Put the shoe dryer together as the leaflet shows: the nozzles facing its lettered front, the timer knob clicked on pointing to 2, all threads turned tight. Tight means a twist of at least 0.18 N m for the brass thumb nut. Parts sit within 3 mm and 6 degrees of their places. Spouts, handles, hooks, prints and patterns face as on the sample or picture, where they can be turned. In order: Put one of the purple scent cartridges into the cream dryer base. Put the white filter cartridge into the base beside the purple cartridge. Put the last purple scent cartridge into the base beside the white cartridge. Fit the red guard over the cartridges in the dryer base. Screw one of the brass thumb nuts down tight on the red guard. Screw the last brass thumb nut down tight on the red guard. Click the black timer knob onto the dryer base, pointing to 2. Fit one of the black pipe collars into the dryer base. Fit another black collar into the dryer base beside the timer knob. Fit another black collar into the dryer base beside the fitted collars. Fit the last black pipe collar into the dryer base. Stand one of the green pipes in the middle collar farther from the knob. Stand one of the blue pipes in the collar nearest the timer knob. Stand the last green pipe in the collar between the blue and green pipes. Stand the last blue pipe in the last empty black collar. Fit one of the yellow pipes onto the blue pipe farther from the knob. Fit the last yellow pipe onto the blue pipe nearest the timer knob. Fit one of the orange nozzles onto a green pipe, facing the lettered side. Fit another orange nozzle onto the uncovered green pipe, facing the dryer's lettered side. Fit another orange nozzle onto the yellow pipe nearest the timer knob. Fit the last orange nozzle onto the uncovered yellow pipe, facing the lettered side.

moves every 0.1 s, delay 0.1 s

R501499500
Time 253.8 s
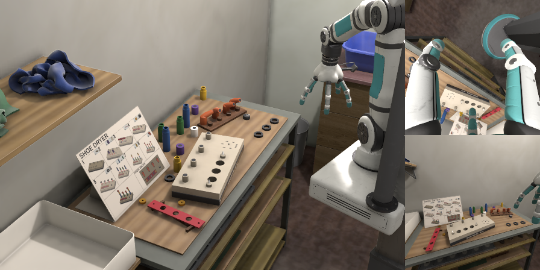C532 R607767724500600500431500427158t500410647i585472647m553573647r447573647l415472647e625653638

R500500500t500504500i496501500m498497500r502497500l504501500
R499501501t500507500i493502500m496494500r504494500l507502500
R499501501t500510500i491503500m494492500r506492500l509503500
Rt500510500i491503500m494492500r506492500l509503500
Rt500508500i490503500m494492500r506492500l510503500
Rt500506500i490503500m494492500r506492500l510503500
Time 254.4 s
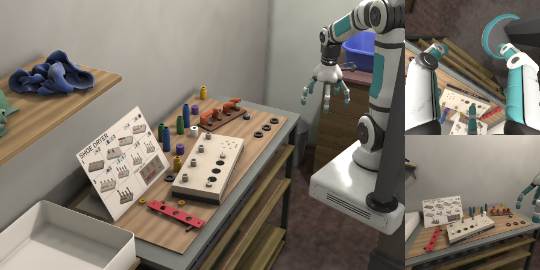C532 R606767724500600500431500427142t500421647i575475647m546564647r454564647l425475647e625653638

Rt500505500i490504500m494491500r506491500l510504500
Rt500506500i490504500m494491500r506491500l510504500
Rt500507500i490504500m494491500r506491500l510504500
R501499499t500508500i490503500m493491500r507491500l510503500
Rt500508500i489503500m493491500r507491500l511503500
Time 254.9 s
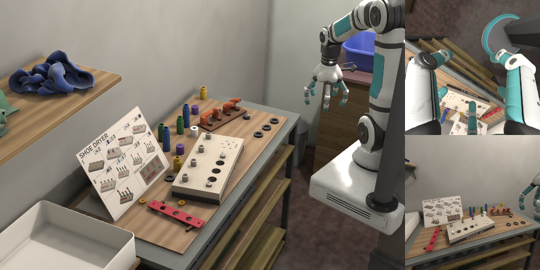C532 R606767724500600500431500427114t500432647i560481647m537551647r463551647l440481647e625653638

Rt500508500i489503500m493491500r507491500l511503500
Rt500508500i489504500m493491500r507491500l511504500
Rt500508500i489504500m493491500r507491500l511504500
Rt500509500i489504500m493491500r507491500l511504500
Rt500510500i493502500m496494500r504494500l507502500 B503497502
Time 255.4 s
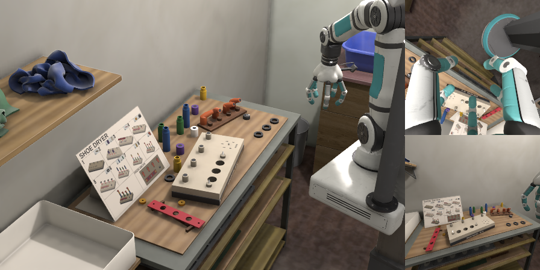C532 R606767724500600500431500427083t500444647i544486647m527537647r473537647l456486647e625653638

Rt500511500i494502500m497495500r503495500l506502500 B509490505
Rt500511500i496501500m497496500r503496500l504501500 B516482509
Rt500506500 B523475513
Rt500506500 B529469517
Rt500503499i495501499m498496499r502496499l504501499 B533464520
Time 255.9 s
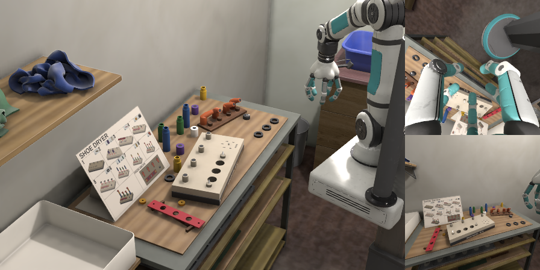C532 R604767732500600500433500426059t500460647i535489647m521529647r479529647l465489647e624653647

Rt500507498i491503497m495493497r505493497l509503497 B537459523
Rt500502500i500500499m500501500r500501500l500500499 B541456525
Ri503499501l497499501 B544453526
Rm503504501r497504501 B546452526
B546451527
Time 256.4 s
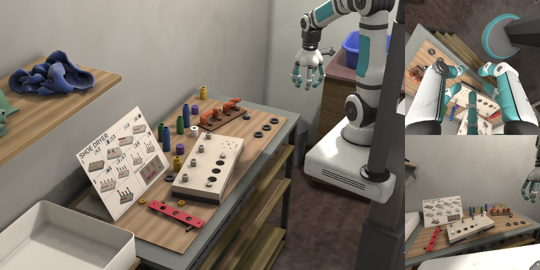C532 R593767760500600500440500420052t500465647i531490646m519527646r481527646l468490646e621653677

Ri501500500 B545452527
B542454525
B539458523
B536462521
B531467519
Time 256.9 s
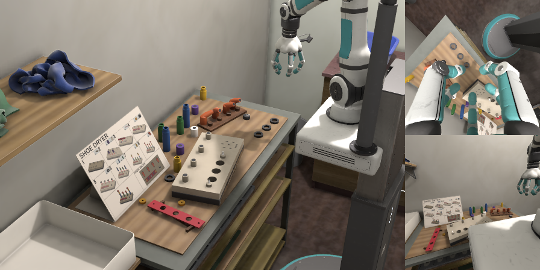C532 R578768791500600500448500414055t500464647i533489647m521529647r479529647l466489647e614653711

B525472516
B519479512
B513486507
B506493503
hold
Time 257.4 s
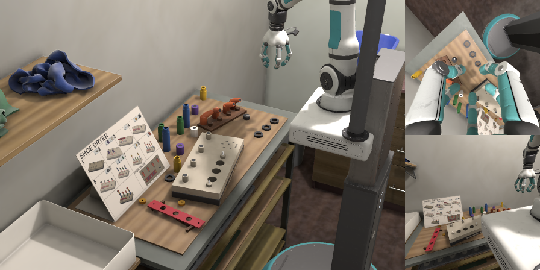C532 R569768807500600500453500412055t500464647i534489647m521529647r479529647l466489647e609653728

hold
hold
hold
hold
hold
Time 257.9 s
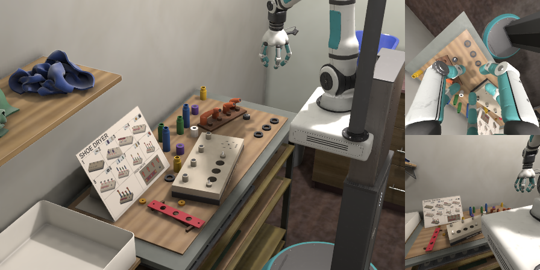C532 R569767806500600500453500412055t500464647i534489647m521529647r479529647l466489647e609653729

hold
hold
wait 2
R494501502t500503500i497501500m498497500r502497500l503501500
R485504505t500506498i493502498m496494498r504494498l507502497
R473510510t500502500i499500500m500499500r500499500l502501500
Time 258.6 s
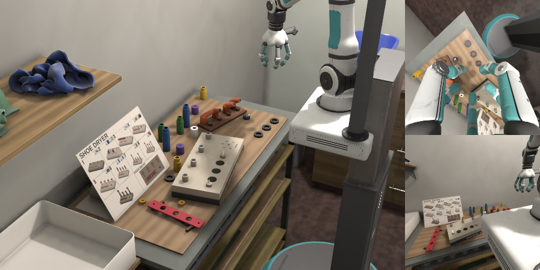C532 R567768807500600500453500412054t500465647i533489647m521528647r480528647l467489647e609654730

R463515515t500502499i497501499m498498499r502498499l503501499
R458520516t500499501i501500501m501501501r499501501l498500501
R457523516
R457526516
R457527516
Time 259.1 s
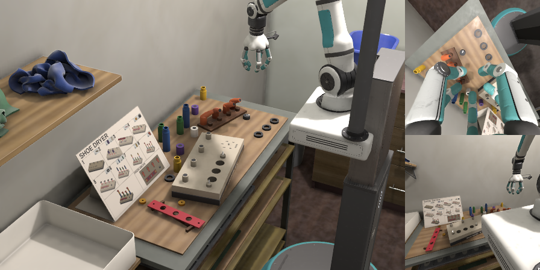C532 R547777815501600500453500412048t500468647i530490646m519526646r481526646l470491646e596659745

R458527515
R458527515
R458527515
R458527515
R458526514
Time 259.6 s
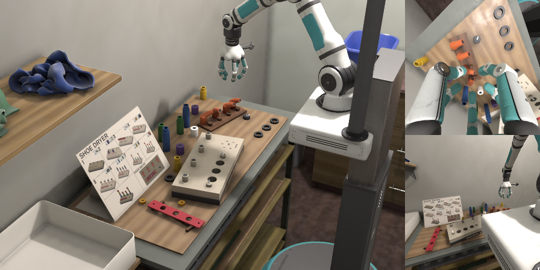C532 R523793824501600500453500412049t500468647i531490647m519526647r481526647l469490646e578673760

R458526514
R458527515
R459528515
R461531514
R465533513
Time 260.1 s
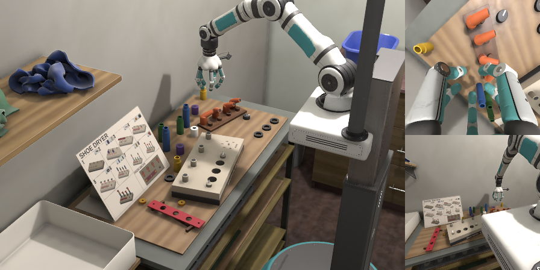C532 R499808833501600500453500412049t500468647i531490647m519526647r481526647l469490646e562695770

R473533510
R482531507
R490524504
R496517502
R500509501
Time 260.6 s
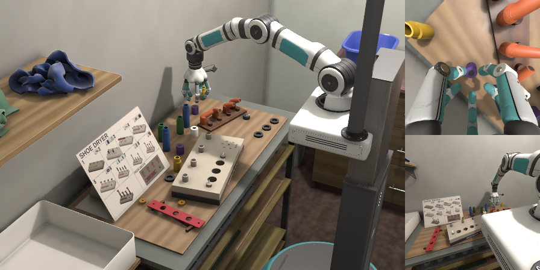C532 R486826838501600500453500412049t500468647i531490647m519526647r481526647l469490646e553719775

R501503500
hold
hold
hold
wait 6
R501508499t500504500i496501500m498497500r502497500l503500500
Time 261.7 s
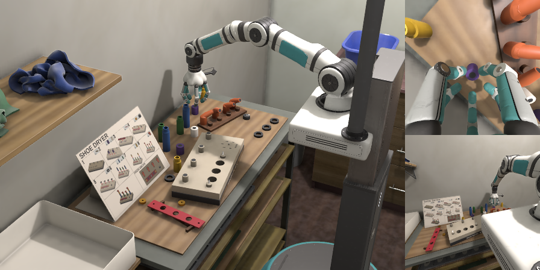C532 R485828838500600500453500412049t500468647i531490647m519526647r481526647l469490646e553721776

R501516499t500506500i495501500m497496500r503496500l504501500
R501519499t500506500i495502500m497496500r503496500l505501500
R501515500t500506500i495502500m497496500r503496500l505501500
R501509499t500506500i495502500m497496500r503496500l505501500
R501503499t500506500i495502500m497496500r503496500l505502500
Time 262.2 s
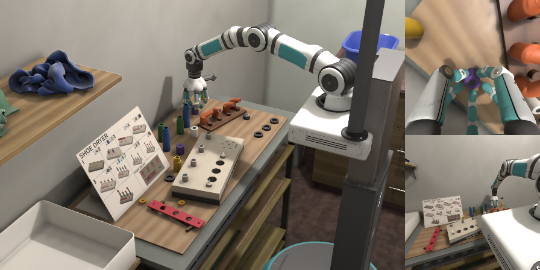C532 R485837838500600500453500412036t500476647i524492647m516521647r484521647l475491647e552726776

Rt500506500i494502500m497496500r503496500l505502500
Rt500500499i497501500m499500500r501500500l505502500
Rt500504498i496501498m498497498r503497498l503501499
Rt500508496i491503495m494492495r506492495l507502496
R501499499t500511495i487504493m491488493r509488493l512504493
R501493499t500511495i486504493m491488493r509487493l513504493
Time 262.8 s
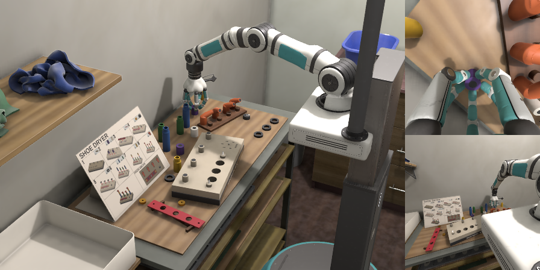C532 R485837838500600500453500412030t500479647i521494647m514519647r486520647l478493647e552727776

R502484497i486504493m491488493
R504473488
R505465479
R507464469500502500500
R509469461500503500500
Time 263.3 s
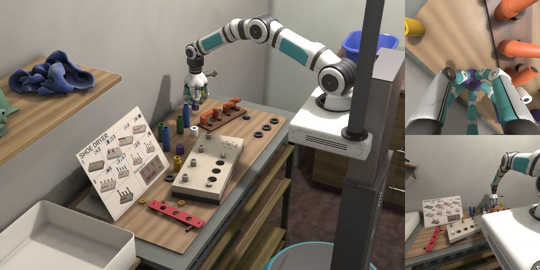C532 R486827833500600500453500412029t500480647i520494647m514519646r486519647l479493646e553714773

R510474456500504500500
R510478453500505500500i488506493m490489493r511488492l512505493
R511481452499505500500
R511484452499505499500
R511488452499505499500
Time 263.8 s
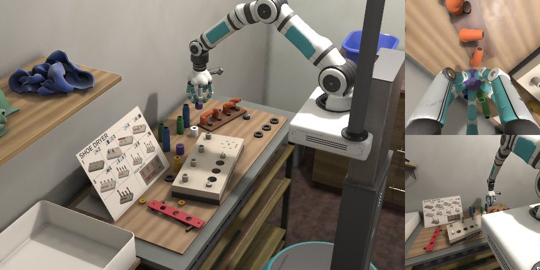C532 R491813809499600501446500416029t500481646i519493646m515518646r485519647l479493646e558690760

R512491451499505500500i489507493m489490493l512506494
R512495450500506500500
R512498450500506500500
R512500450499506500500
R512501450499506500500
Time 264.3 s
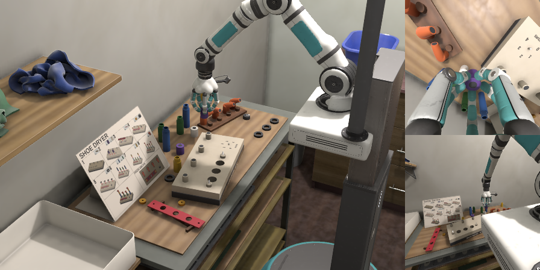C532 R496810781500600501437501422029t500481646i519494646m514519646r484520647l479493646e562677746

R512501450499506500500
R512500450499506500500
R513500451500506500500t500508496i490506494r513488492
R513499451500505500500
R513499451499505500500
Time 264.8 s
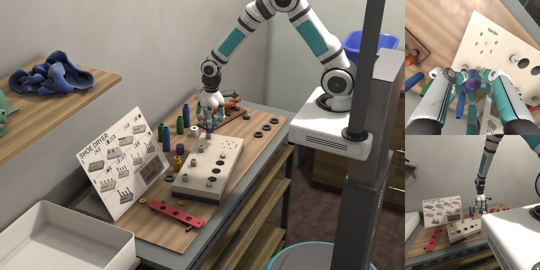C532 R502810753500600501428500430029t500481646i519494646m514519646r485520647l479493646e565670733

R513500451499505500500
R513503452499504500500
R513507454499504500500
R510512461499503500500
R508516471499502500500
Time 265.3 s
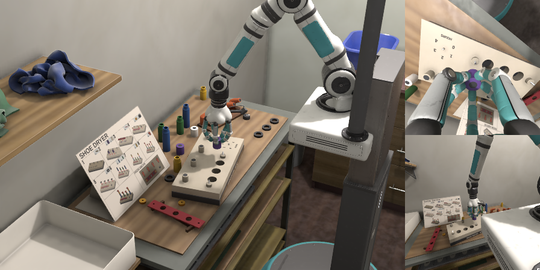C532 R508812726500600501423500437029t500481646i519494646m514519647r485520647l479493646e568667721

R506517483i490507495m488490493r513487491
R504515493
R502508498
R501502500500500500500
R501500500t500507497l511506494
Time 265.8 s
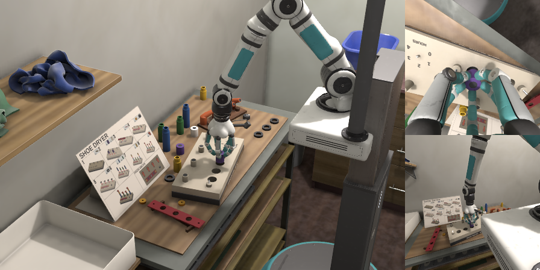C532 R510820716500600500421500438029t500481646i519494646m514519647r485520647l479493646e563670717

hold
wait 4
R502499501
Rt500506497i491507495m487490493r514487491
hold
hold
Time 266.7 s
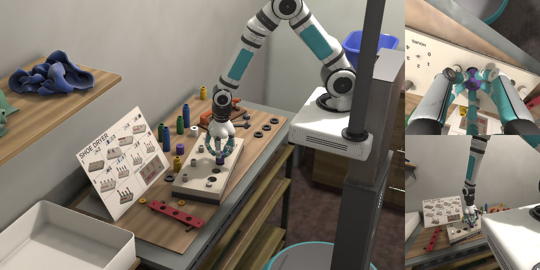C532 R510821716500600500421500438029t500481646i519494646m514519647r485520647l479493646e562670717

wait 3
R502501502499500501500
R502503503498500502500
R502506502
R502508501
R501513500
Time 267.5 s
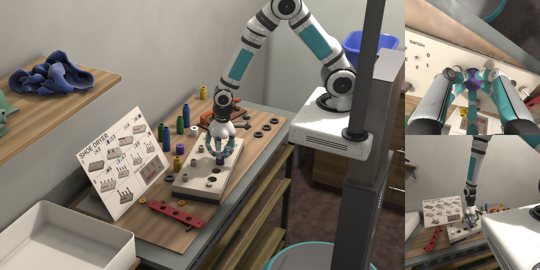C532 R511822717498600499421498438029t500481646i519494646m514519647r485520647l479493646e562671718

R501516500
R502513500
R502507500
Rt499505498i492507495m486490492r515487490l510507494
R501500501
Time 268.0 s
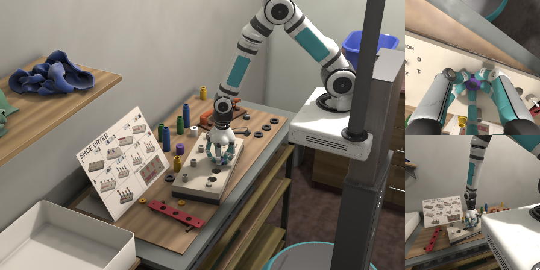C532 R511829717498600499421498438029t500481646i519494646m514519647r485520647l479493646e556675718

hold
hold
R501498500t500504498i494505496m490492494r511490493l508505496
Rt500501499i498502499m496497498r504497498l503502499
Rt500499500i501500500m500501500r500501500l499500500
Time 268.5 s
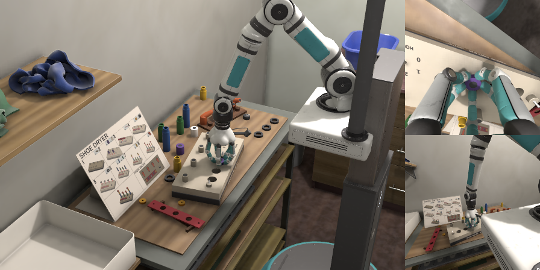C532 R510829717498600499421498438030t500481647i520494646m514520647r485520647l479494646e556675718

hold
Rt500499500i501500500m500501500r500500499
Rt500499500i501500500l499500500
R501498501t500497500i503499500m501502500r499502500l497499500
R501492502t500492500i506498500m504505499r497505500l493498500
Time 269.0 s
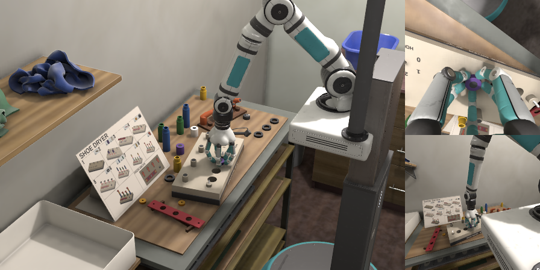C532 R511829717498600499421498438034t500479647i522494647m516522647r483522647l477493646e556675718

R500486505t500489500i509497500m505507499r495507500l491497500
R498481516i507497500m504505499r497504499
R494477529m501502500l497498500
R490480541500497500500m499499500r501499500
R487486548500494500500
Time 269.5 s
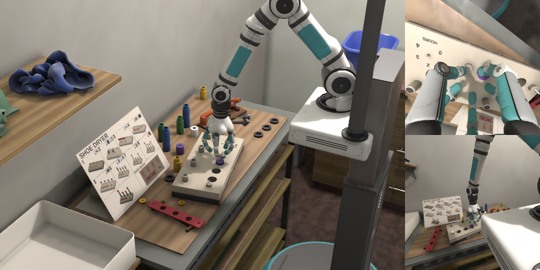C532 R508820726498600498422498438051t500468647i530490647m520528646r480527646l469490646e562671721

R486491551501493499500
R486493552501492499500
R484496551501491500500
R481499550501491500500
R479501550501491500500
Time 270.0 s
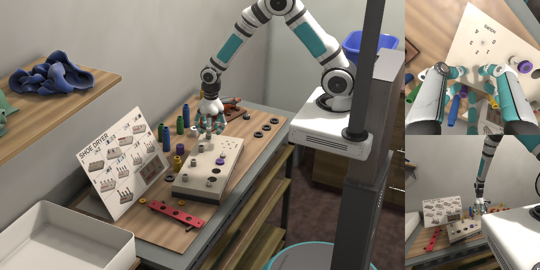C532 R500817755499600499432499426049t500468647i531490647m519526646r481526647l469490646e561673734

R478501550501491500500
R479503549501491500500
R480506548501492500500
R483511541501494501500
R486517532501495501500
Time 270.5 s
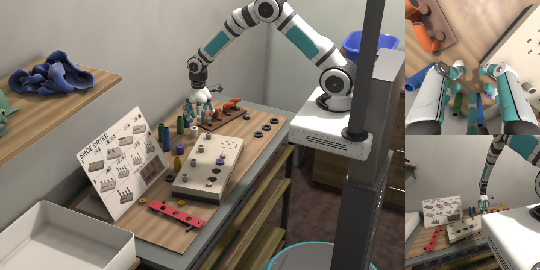C532 R488819782500600499445500416049t500468647i531490647m519526646r481526647l469490646e554685747

R492519520
R497517510
R500510504
R501504500
hold
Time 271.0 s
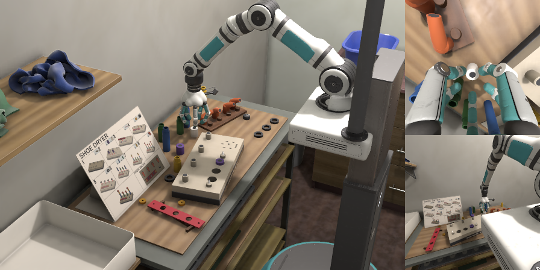C532 R485828790500600500448500415049t500468647i531490647m519526646r481526647l469490646e550695754

R501499500500499500500
hold
hold
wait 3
R501509500t500504500i496501500m499498500r502497500l502501500
R501518500t500505500i495502500m498497500r503496500l504502500
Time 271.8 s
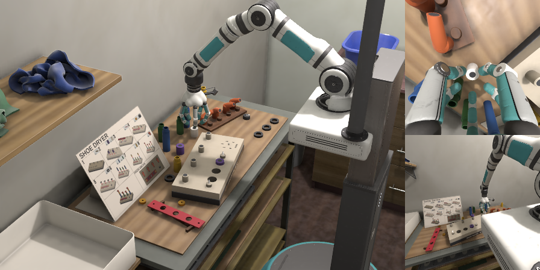C532 R485828790500600500449500414049t500468647i531490647m519526646r481526647l469490646e550695754

R501520500t500505500i495502500r503495500
R501515500t500505500i495502500m498497500r503495500l504501500
R502509500t500505500i495502500m498497500r503495500l504501500
R501503500t500505500i495502500m498497501r504495500l504501501
Rt500505500i494502500m497497501r504495500l504502501
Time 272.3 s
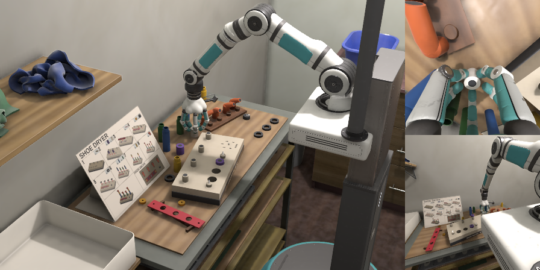C532 R485837790500600500449500414036t500475647i524493647m516522646r485520647l474491646e547701755

Rt500501500i499500500m497496500r501499500l505502500
Rt500500499m496495499r501500499l506502499
Rm496495499l502500499
Rt500506498i492502497m497496498r505493497l505502498
Rt500510497i487504494m494492495r508489495l510504495
R502496500t500512495i483506492m492488492r510486492l515505492
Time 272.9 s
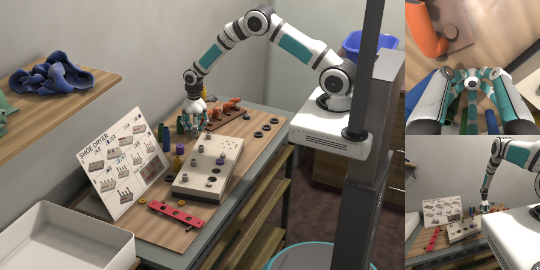C532 R484837790500600500449500414030t500477647i522493647m513518647r486519647l478493647e547701755

R502490499i484505492
R502479495500501500500r510486492
R504467487
R506463476500501500500
R508465466500503500500
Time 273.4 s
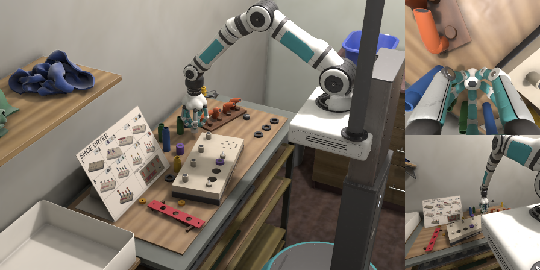C532 R485829787500600500448500415028t500478647i521493647m513518647r487518647l479493647e550694752

R510470460500505500500
R511475456500506500500
R512480454499506500500
R512484453499506500500
R513488452500507500500
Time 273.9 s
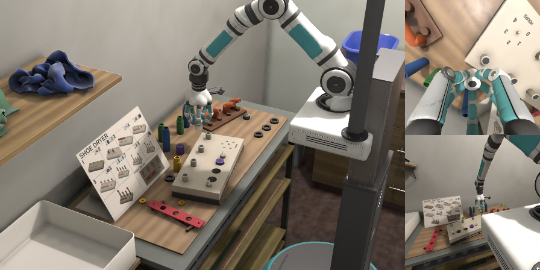C532 R490813764500600500441500420028t500478647i521493647m513518647r487518647l479493647e557678739

R514492452500507499500
R515496452499507499500
R515499451499507500500
R515500451499507500500
R515501451499507500500
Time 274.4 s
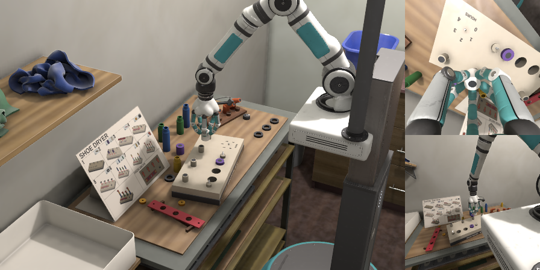C532 R496810737500600501430500428028t500478647i521493647m513518647r487518647l479493647e563670726

R515503452499506500500
R515506453500505500500
R513510458500505500500
R512514465499504500500
R508516476
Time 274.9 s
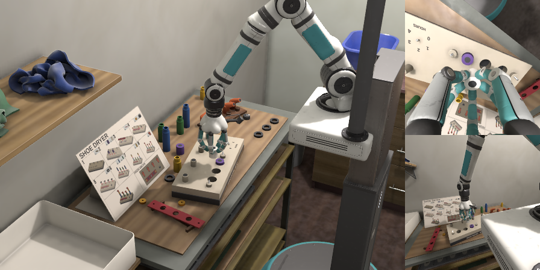C532 R504813710500600501422501437028t500478647i521493647m513518647r487518647l479493647e564669714

R505515488
R503511495
R502505499
R501500500r509486492
hold
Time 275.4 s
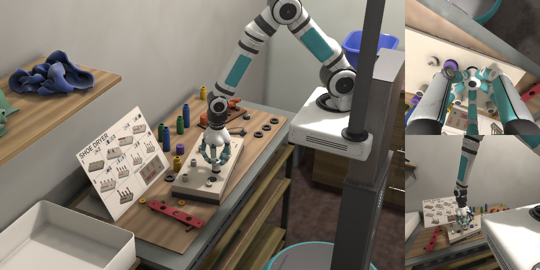C532 R506821703500600500421500438028t500478647i521493647m513518647r487518647l479493647e560672710

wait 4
R501502501
R501505501
R501508501
R501510501
R501513501
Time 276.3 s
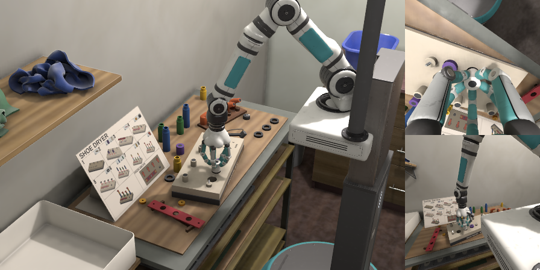C532 R505823703500600500421500438028t500478647i521493647m513518647r487518647l479493647e559673710

R501515500
R502513500
R502507500
R502502501
hold
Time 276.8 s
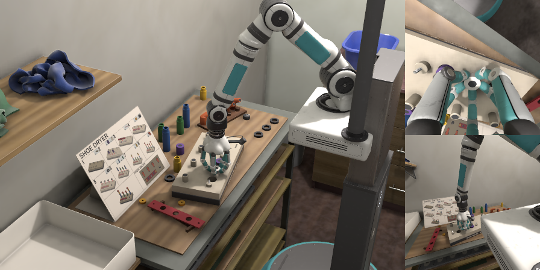C532 R505830703500600500421500438028t500478647i521493647m513518646r487518647l479493647e554677709

hold
Rt500508496i489504495m494492495r506489495l511503495
R502499500t500503499i496501499m498497499r502496499l504501499
Rt500499500i501500500m500501500r500501500l499500500
Rr500501500
Rm500500499
Rt500499500i501500500m501500500r500501500l499500500
R501499501t500500499l500500499
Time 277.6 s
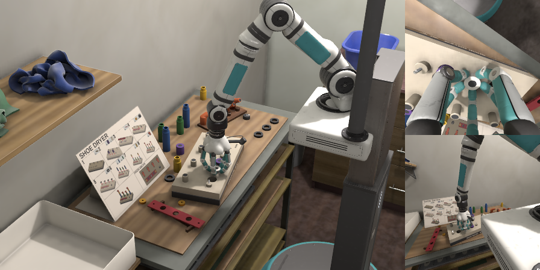C532 R505830703500600500421500438031t500476647i522493647m514519647r486519647l477492647e554677709

R500494503t500496500i504499500m502503500r498504500l497499500
R498488505t500494499i508497499m504506499r495507499l494498499
R492482514t500492500i508497499m505507500r495507499l493498500
R485478526t500495500m503504500r497504500
R478480535500499500500i502499500
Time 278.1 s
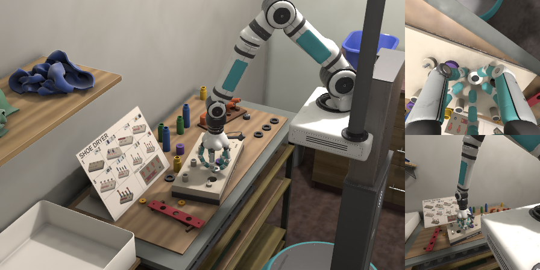C532 R504825706500600500421500438044t500470647i529491647m518524646r482525647l472491646e556675711

R474484540501497500500
R471490541501496500500
R469495540500496500500
R468499540500495500500
R469501540500495501500
